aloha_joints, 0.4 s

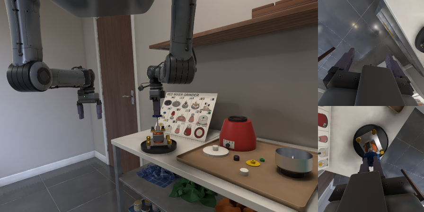R joints 0 -4 -9 95 -36 -97 144, 404 -115 192, 0 0 -100, -99 16 0, 17. L joints -8 2 -6 104 14 -96 -16, 381 234 189, 0 0 -100, -15 -99 0, 94. Torso joints 710. Base. Camera -559 -178 365, 99 5 -14, 5 -100 -5
[-0.146, 0.040, -0.110, 1.818, 0.245, -1.674, -0.283, 1.00, -0.007, -0.074, -0.160, 1.661, -0.634, -1.694, 2.519, 0.18, 0.710, 0.000, 0.000, 0.000]

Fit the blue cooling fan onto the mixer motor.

[-0.146, 0.041, -0.110, 1.819, 0.245, -1.674, -0.283, 1.00, -0.001, -0.047, -0.186, 1.622, -0.620, -1.646, 2.533, 0.13, 0.710, 0.000, 0.000, 0.000]
